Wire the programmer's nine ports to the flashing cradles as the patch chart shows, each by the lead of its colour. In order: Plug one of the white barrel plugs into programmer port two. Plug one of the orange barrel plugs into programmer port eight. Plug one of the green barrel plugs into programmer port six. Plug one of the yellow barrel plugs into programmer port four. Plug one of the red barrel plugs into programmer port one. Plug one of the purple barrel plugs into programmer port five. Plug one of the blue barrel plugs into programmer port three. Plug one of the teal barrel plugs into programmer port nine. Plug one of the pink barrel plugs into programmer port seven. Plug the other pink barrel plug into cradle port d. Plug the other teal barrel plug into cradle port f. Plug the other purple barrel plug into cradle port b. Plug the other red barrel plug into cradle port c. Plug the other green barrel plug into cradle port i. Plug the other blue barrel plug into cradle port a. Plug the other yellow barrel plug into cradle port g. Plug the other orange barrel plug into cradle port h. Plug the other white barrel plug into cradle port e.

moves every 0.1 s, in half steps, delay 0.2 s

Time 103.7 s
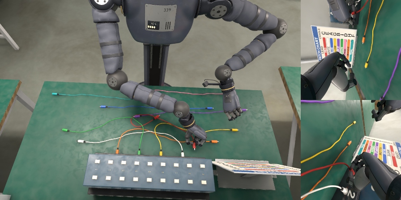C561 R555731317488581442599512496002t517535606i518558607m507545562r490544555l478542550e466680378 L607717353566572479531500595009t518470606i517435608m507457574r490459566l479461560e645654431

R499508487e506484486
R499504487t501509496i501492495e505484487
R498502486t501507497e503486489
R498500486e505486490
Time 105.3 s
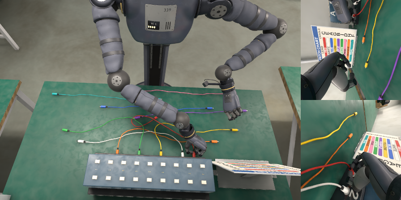C561 R555736308488579440599512496002t519535606i518558607m507545562r490543556l478542551e469670370 L608717353566572479531500595009t518470606i517435608m507457574r490459566l479461560e645654432

hold
hold
hold
hold
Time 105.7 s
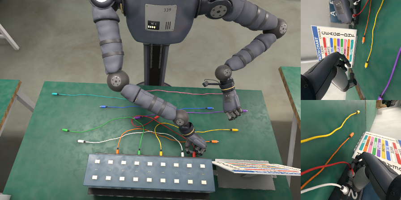C561 R555735307488574434599512495002t519535606i519559607m507545562r490543556l478542551e468672371 L608717353566572479531500595009t518470606i517435608m507457574r490459566l479461560e645654431

R492500491
R491500490
R492500488
R492498486
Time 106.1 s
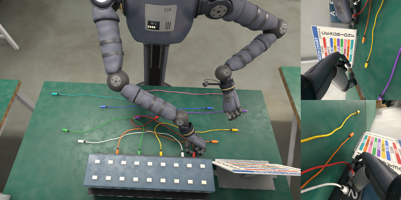C561 R555735307488574434599512495002t519535606i519559607m507545562r490543556l478542551e468672371 L608717353566572479531500595009t518470606i517435608m507457574r490459566l479461560e645654431

R491498484
R491498481
hold
R490498480
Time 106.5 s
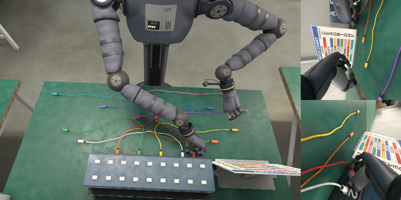C561 R555735307488574434599512495002t519535606i519559607m507545562r490543556l478542551e468672371 L608717354566572478531500595009t518470606i517435608m507457574r490459566l479461560e645654432

R488500478
R488500478
R490500480
hold
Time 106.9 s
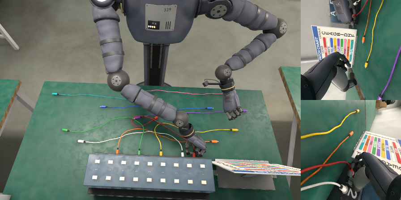C561 R555735306488574434599512495001t520535606i519559607m507545562r490543556l478542551e468672371 L608717354566572478531500595009t518470606i517435608m507457574r490459566l479461560e645654432

R489498483
hold
R492500488
R492500494
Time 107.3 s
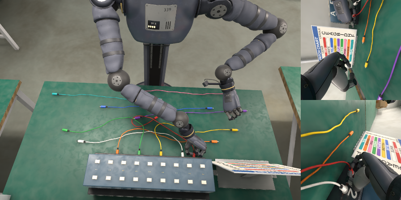C561 R555735306488574434599512495002t520535606i519559607m507545562r490543556l478542551e469671371 L608717354566572478531500595009t518470606i517435608m507457574r490459566l479461560e645654431

R493500495
hold
hold
R494500497t499515491i503485491
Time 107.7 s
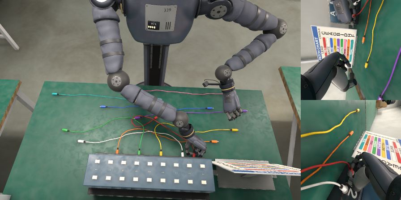C561 R555735306488574434599512495002t520535606i519559607m507545562r490543556l478542551e469672371 L608717353566572479531500595009t518470606i517435608m507457574r490459566l479461560e645654431

R497500500t500506497i501494497
R497500500t501499500i501500500
R499500501t501498500i501502500
Rt500496501i500503500
R500500503t500496502i499504500
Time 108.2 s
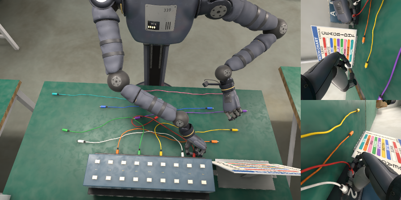C561 R554735306488574434599512495003t520535606i519559607m507545562r490543556l478542551e469672371 L607717353566572479531500595009t518470606i517435608m507457574r490459566l479461560e645654431

R500492506t500497500
R498484510t499498499m500499505r500498504l500500502
R496472517t498499499m500499506r500499504l501498505
R493466528500502500500m500500506r500497504l501497504
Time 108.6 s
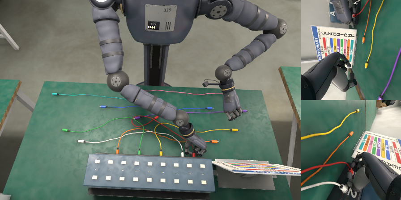C561 R554734307487574434599512495009t520530607i518563607m507545563r490543556l478542551e468672371 L608717353566572479531500595009t518470606i517435608m507457574r490459566l479461560e645654431

R481460542500506500500m500500506r500499505l501498505
R471460554500514500500i499501500m500499505r500499505l500500503
R455466558497524500500m500499504l500500503
R444476557496534498500e458530525
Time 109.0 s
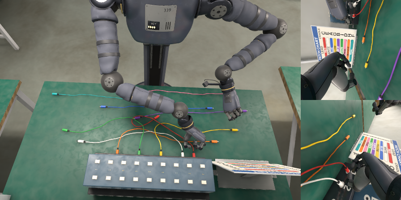C561 R551727314486574434599512492009t518530606i518564607m507544571r490540562l479539557e462673371 L608717353566572479531500595009t518470606i517435608m507457574r490459566l479461560e645654431

R440486553496538498500r500500501
R440490547497538500500l501500501
R439494543497538500500
R442496540497538500500
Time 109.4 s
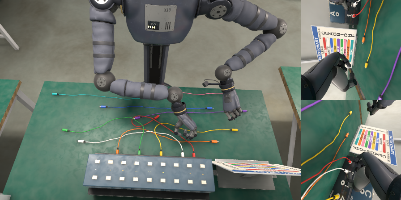C561 R539722326471573437594510468009t518530606i518565607m507543574r490540565l478539559e452679376 L607717353566572479531500595009t518470606i517435608m507457574r490459566l479461560e645654431

R442500537497538500500
R443500536497538500500
R443500536497538500500
R445500534497538500500e493518525
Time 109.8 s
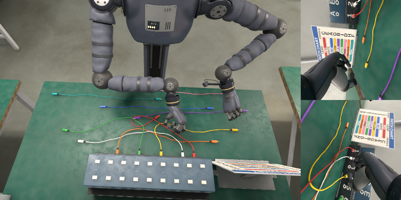C561 R526721334456572446582508444009t518530606i518565607m507543574r490540566l479539559e448685383 L607717353566572479531500595009t518470606i517435608m507457574r490459566l479461560e645654431

R445502534497538500500e492516524
R443504536497538500500e492516527
R443504536497538500500
R443506536497538500500
